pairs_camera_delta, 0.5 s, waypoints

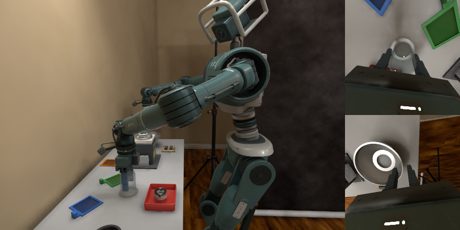R -158 61 1263, 2 98 20, -5 -20 98, 25. L -165 251 722, 2 98 19, 6 -19 98, 57. Base. Camera 425, -1 -98 -19

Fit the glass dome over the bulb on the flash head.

R: position x=+0 y=+0 z=-1 rotation rx=+0.1 ry=+0.1 rz=+0.1 | L: position x=+0 y=-128 z=-2 grip=-7
